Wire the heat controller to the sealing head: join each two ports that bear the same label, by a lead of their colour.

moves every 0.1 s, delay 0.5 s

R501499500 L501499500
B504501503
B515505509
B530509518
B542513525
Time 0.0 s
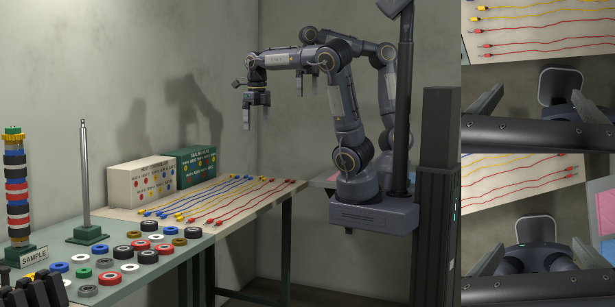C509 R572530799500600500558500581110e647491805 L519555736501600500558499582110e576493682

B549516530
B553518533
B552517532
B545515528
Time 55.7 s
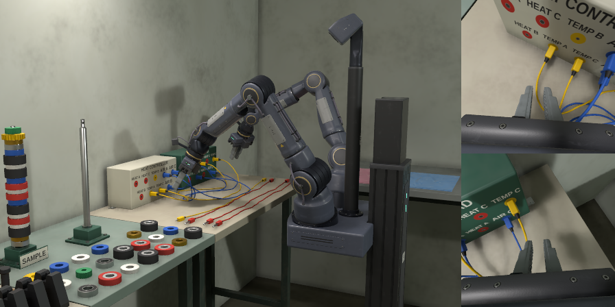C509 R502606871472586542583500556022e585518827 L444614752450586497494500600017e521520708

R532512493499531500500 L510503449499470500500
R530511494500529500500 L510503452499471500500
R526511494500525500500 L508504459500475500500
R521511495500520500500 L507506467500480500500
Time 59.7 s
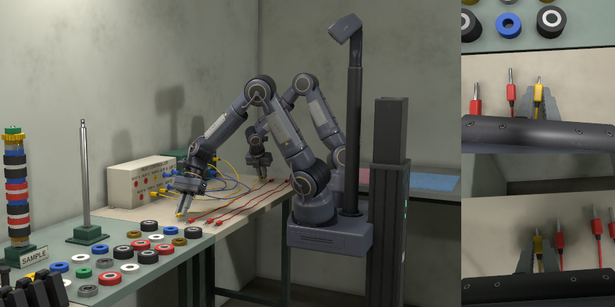C509 R531622863518587547593500464013e576518818 L453623705470587460421500561013e524518704

R457483471500475501500e495502500 L491489539500523500500
R458483471500475501500 L492490538500523500500
R458484471499475500500 L492490538500523500500
R459484471500476500500 L492490537500523500500
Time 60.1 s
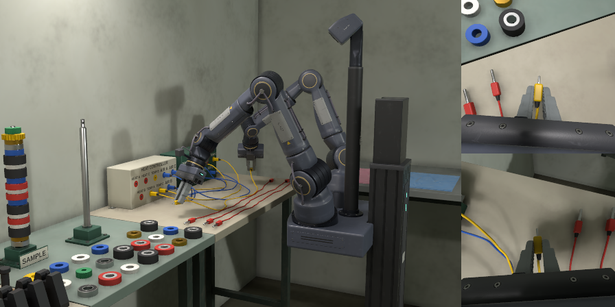C509 R512612850498587550600500505013e577516815 L449616722457587474449500586013e527517703

R457485471500475500500 L491490539500524500500
R457489470500475500500 L491490538500523500500
R458497472500475501500 L492490538501523500500
R462504474500476501500 L492491535501522500500
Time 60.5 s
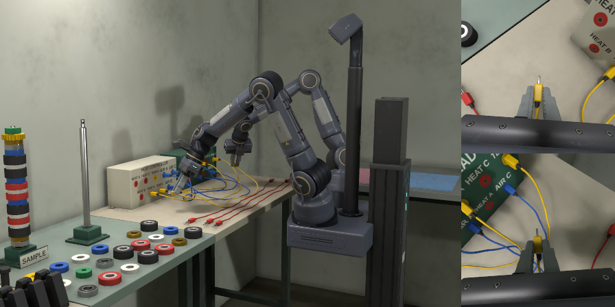C509 R495606838481587546593500537013e574517814 L445612737451587488477501597013e525518704

R468509480500480501500 L491493529500519501500
R473512487500483500500 L491497524500515501500
R480512496500487500500 L490502517500512500500
R486509501499492501500 L490505510500509500500
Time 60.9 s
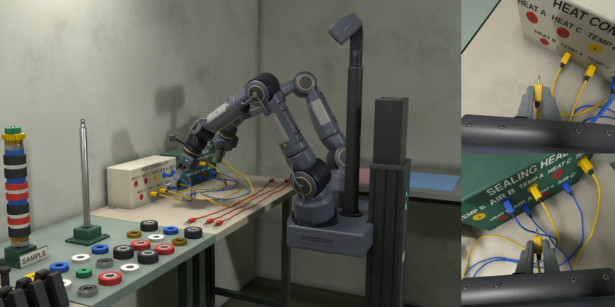C509 R476601825466587536572500569013e567521814 L441608753451587506512501599013e521520704

R493504502499496501500 L494503504
hold
hold
hold
